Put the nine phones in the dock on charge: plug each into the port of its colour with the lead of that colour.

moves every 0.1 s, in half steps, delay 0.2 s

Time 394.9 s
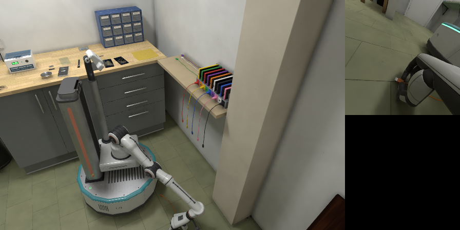C538 R506934443495599485400495498000t525550655i526582657m509561595r486558584l470558576e462835510

Rt501510496m500501497r500502498l500501497
R500494500
R500488500m500502499r500502499e502486498
R500480500e502478498
R500474500e502472500
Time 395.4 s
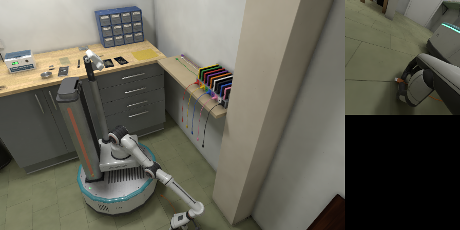C538 R506934443495599485400494498000t524550655i526582657m509562590r486559580l469559572e462835510

R500468502e500470500
R500462500e500464500
R500454500e498462500
R498450500e500458500
R498446500e502454500
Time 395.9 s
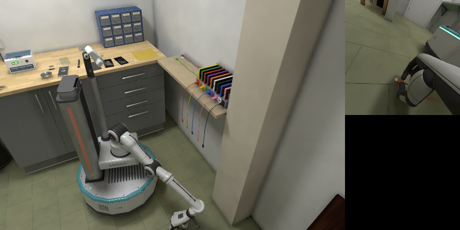C538 R506927443495599485400495498001t524550655i526582657m509563590r486560580l469559572e462828510

R498446500e502452498
R500448502e502452500
R498450502e502452500
R498450502e502454500
R498452500e500454500
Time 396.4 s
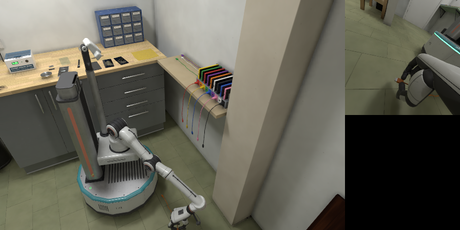C538 R506913443495599485400494498001t524550655i526582657m509563590r486560580l469559572e462815510

R498452500e500454500
R498454502e500456500
R498452500e500454500
R498450500e500454500
R498450500e500454500
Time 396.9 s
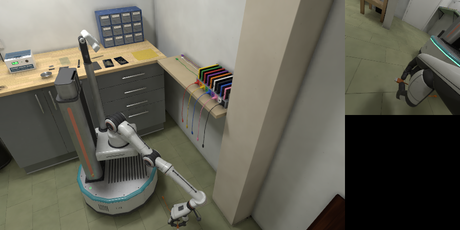C538 R506901443494599485400494498001t524550655i526582657m509563590r486560580l469559572e462803510

R500452502t502509496m500501499r500501499e502454500
R498450502e502454500
R498452502e500454500
R498452500e500456500
R498452500e500454500
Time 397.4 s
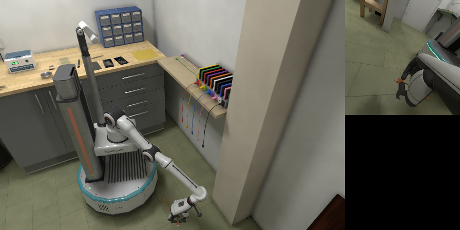C538 R506888443494599485400494498001t525550655i526582657m509564589r486561579l469559572e462790510

R498450500e500454500
R498450502e502454500
R498452502e500454500
R498452502e500454500
R498452502e500454500
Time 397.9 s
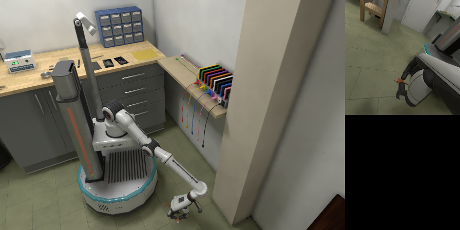C538 R506876443494599485400494498001t525550655i526582657m509564589r486561579l469559572e462778510

R498450502e502454500
R498452500e500454500
R498452500e500454500
R498452502e500454500
R498450502e502454500
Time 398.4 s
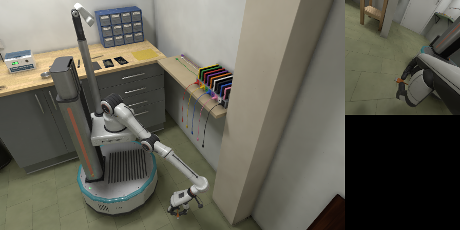C538 R506863443494599485400494498001t525550655i526582657m509564589r486561579l469559572e462765510

R498450502e500454500
R498452500e500454500
R498452500e500456500
R498452502e500454500
R498456502e500456500
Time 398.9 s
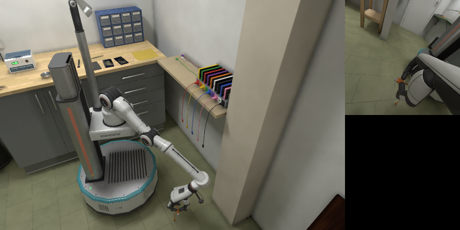C538 R506851443494599485400494498001t525550655i526582657m509564589r486561579l469559572e462753510

R498464502e500456500
R498470500e500464500
R498478500e502476500
R500484500e502488500
Rt503510496e500494500
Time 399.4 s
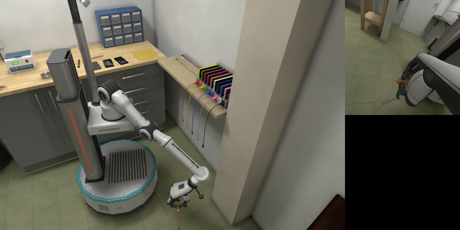C538 R506841443495599485400495498001t525550655i526582657m509564589r486561579l469559572e462741510

hold
hold
hold
hold
hold
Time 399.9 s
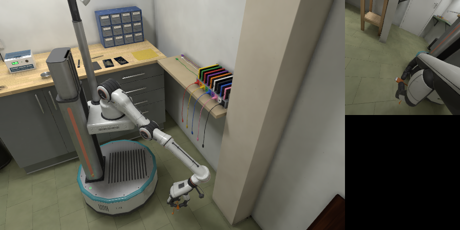C538 R506839443495599485400495498001t527550655i526581657m509564589r486561579l469559572e462740510

hold
hold
hold
hold
hold
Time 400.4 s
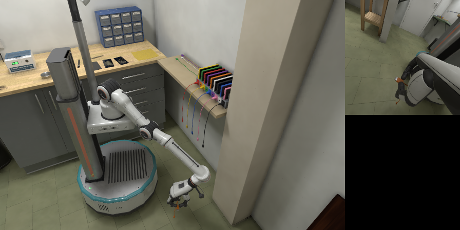C538 R506839443495599485400495498001t527551655i526581657m509564589r486561579l469559572e462740510

hold
hold
hold
hold
Rt500509495
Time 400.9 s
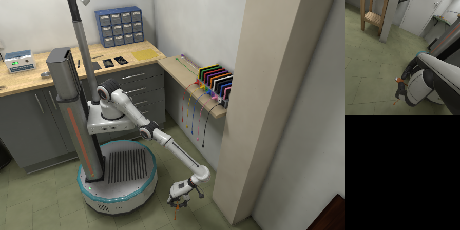C538 R506839443495599485400495498001t527551655i526581657m509564589r486561579l469559572e462740510

hold
hold
hold
hold
hold
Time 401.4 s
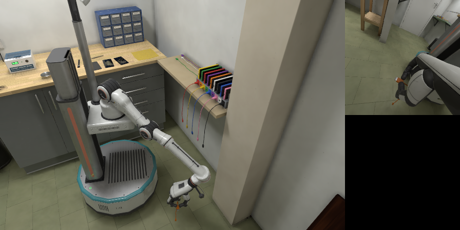C538 R506839443495599485400495498001t527550655i526581657m509564589r486561579l469559572e462740510

hold
hold
hold
hold
hold
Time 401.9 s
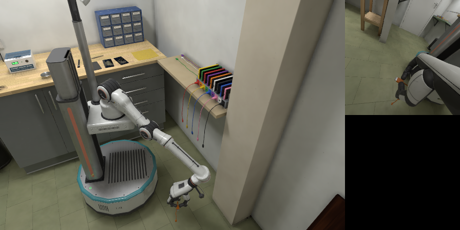C538 R506839443495599485400495498001t526550655i526581657m509564589r486561579l469559572e462740510

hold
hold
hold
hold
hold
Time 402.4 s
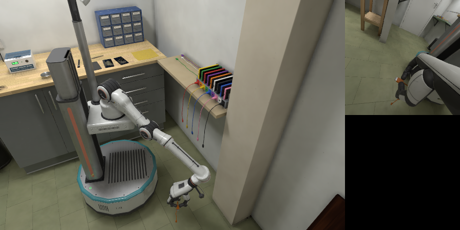C538 R506839443495599485400495498001t526550655i526581657m509564589r486561579l469559572e462740510

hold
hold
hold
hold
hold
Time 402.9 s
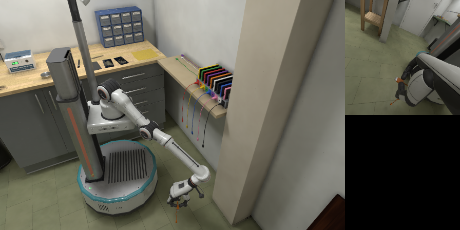C538 R506839443495599485400495498001t526550655i526581657m509564589r486561579l469559572e462740510

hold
R502500500
Re530436479
R500494500e536418473
R494492504e530420477
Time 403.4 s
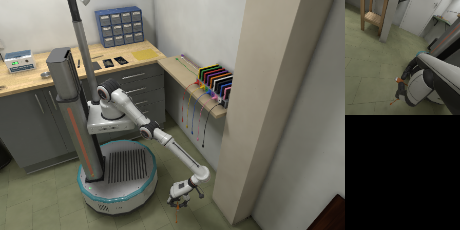C538 R506840443495599485400495498001t526550655i526581657m509564589r486561579l469559572e463738510

R489490507
R487486509
R491484509
R495480510500498500500
R497468516500494500500
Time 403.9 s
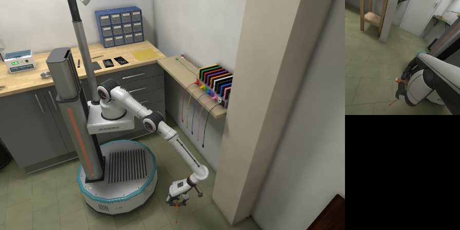C538 R504838444495599485400495498001t526550655i526581657m509564589r486561579l469559572e470717505

R496454524500490500500
R495438533500486500500
R491426537500484502500
R489422541500484502500
R489422543500482502500
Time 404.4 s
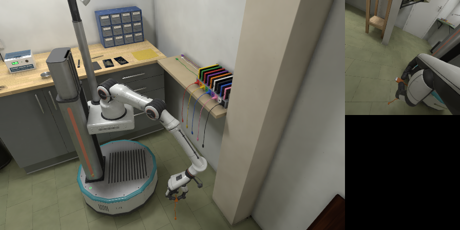C538 R503827450498599484401496489001t526550655i526581657m509564589r486561579l469559572e475695505

R489418543500482502500
R489418543502482502500t499509495
R490416545502480502500
R492416547500478502500
R494410551500476502500
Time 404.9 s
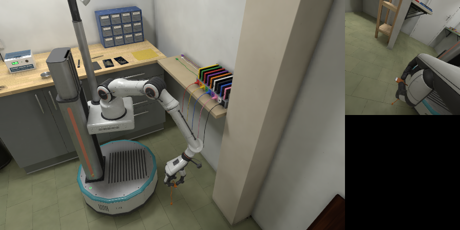C538 R501805461501599484404496471001t526550655i526582657m509564589r486561579l469559572e474666513

R494406555500474502500
R495400559500470502500
R495396563500466502500
R497392564500464502500
R497394564500464502500
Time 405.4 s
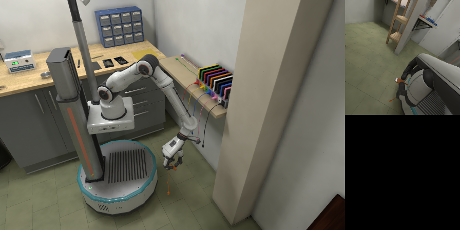C538 R499780476505599485415496447001t525550655i526582657m509564589r486561579l469559572e466639526

R497394562500464502500
R497394564500464502500
R499392566500464500500
R501394566500464500500
R503392566500462502500
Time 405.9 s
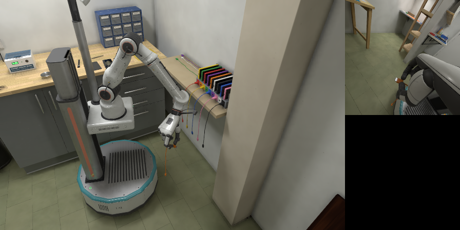C538 R499751494510599487438495421001t525550655i526582657m509564589r486561579l469559572e444616543

R506394568500462502500
R508396570500460502500
R510396569502460500500
R512398569502460500500
R512398569502460502500
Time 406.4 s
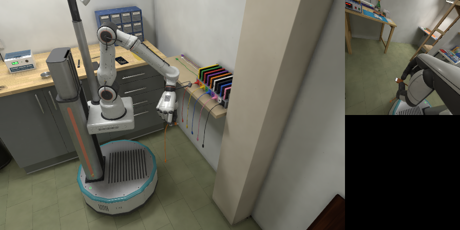C538 R499723512514599490471494405001t525551655i526582657m509564589r486561579l469559572e414605552

R512396573500458502500
R514400573502460500500
R514410577502462500500
R513422583502462500500
R513436591502466500500
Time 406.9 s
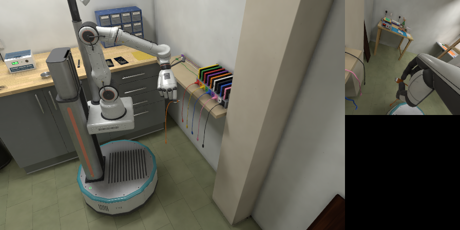C538 R502697532516599495507494400001t525551655i526582657m509564589r486561579l469559572e390604551

R514450595502468502500
R518464597502472502500
R524478592504476502500
R537488587504480500500
R546496574502486500500
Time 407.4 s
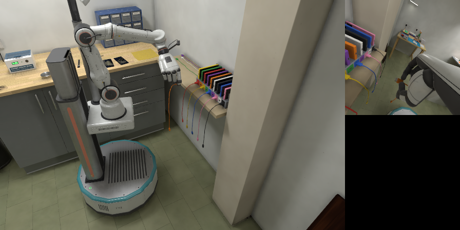C538 R505683557517599499536493407001t525551655i526582657m509564589r486561579l469559572e384605546

R557504560502492500500
R564510549504496500500
R561512537t502509496
R550510528
R536508519
